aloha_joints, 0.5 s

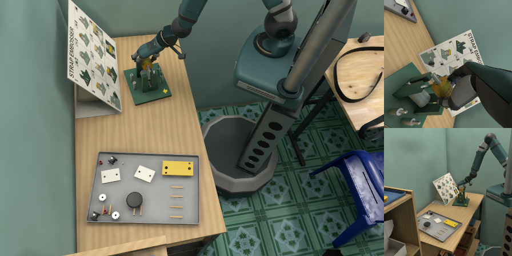R joints -24 30 132 -27 -28, 505 200 161, 29 -18 -94, 69 72 8, 37, tips 15 20 124, 20 72 126, 4 73 125. Torso joints 719. Base. Camera 51 906 1083, 14 -48 -87, -91 -42 8
[-0.426, 0.520, 2.302, -0.468, -0.481, 0.39, 0.015, 0.020, 0.124, 0.020, 0.072, 0.126, 0.004, 0.073, 0.125, 0.719, 0.000, 0.000, 0.000]

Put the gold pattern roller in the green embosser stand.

[-0.426, 0.589, 2.323, -0.609, -0.467, 0.23, 0.017, 0.056, 0.112, 0.020, 0.048, 0.117, 0.004, 0.061, 0.121, 0.720, 0.000, 0.000, 0.000]
